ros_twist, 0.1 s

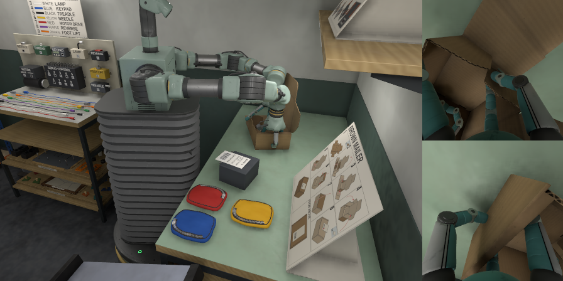R 555 -58 20, 0 2 -100, -4 100 2, 6, tips 0 -16 132, 6 5 127, -7 5 127. L 565 127 48, -8 -2 -100, 26 96 -4, 69, tips 0 5 145, 101 -53 126, -4 -8 146. Base. Camera 285 -1130 645, -1 87 -49, 100 1 1

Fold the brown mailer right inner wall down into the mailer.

right_twist: {linear: {x: -0.007, y: -0.020, z: 0.002}, angular: {x: 0.02, y: -0.01, z: 0.00}}
right_gripper: {position: 0.000}
right_thumb: {thumb_x: 0.000, thumb_y: 0.000, thumb_z: 0.000}
right_index: {index_x: 0.000, index_y: 0.000, index_z: 0.000}
right_middle: {middle_x: 0.000, middle_y: 0.000, middle_z: 0.000}
left_twist: {linear: {x: -0.007, y: -0.021, z: 0.007}, angular: {x: 0.04, y: -0.01, z: 0.00}}
left_gripper: {position: 0.067}
left_thumb: {thumb_x: 0.000, thumb_y: 0.000, thumb_z: 0.000}
left_index: {index_x: 0.000, index_y: 0.000, index_z: 0.000}
left_middle: {middle_x: 0.000, middle_y: 0.000, middle_z: 0.000}
cmd_vel: {linear: {x: -0.079, y: -0.233}, angular: {z: 0.04}}
